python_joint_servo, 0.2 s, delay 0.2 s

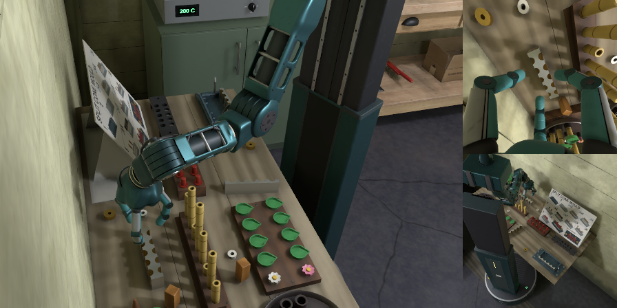R joints -4 21 81 -39 -93 -105, 521 -38 925, 0 1 -100, -23 97 1, 58, tips 0 -37 152, 32 18 152, -33 19 152. Torso joints 811. Base. Camera 898 586 1741, -55 -53 -64, -73 68 6
arm.servo_j([-0.069, 0.360, 1.420, -0.677, -1.622, -1.827])
arm.gripper.move(0.058)
arm.move_thumb(0.000, -0.037, 0.152)
arm.move_index(0.032, 0.018, 0.152)
arm.move_middle(-0.033, 0.019, 0.152)
torso.move(0.811)
base.move(0.000, 0.000, 0.000)

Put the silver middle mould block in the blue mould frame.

arm.servo_j([-0.118, 0.444, 1.193, -0.695, -1.607, -1.611])
arm.move_thumb(0.000, -0.038, 0.152)
arm.move_index(0.032, 0.019, 0.152)
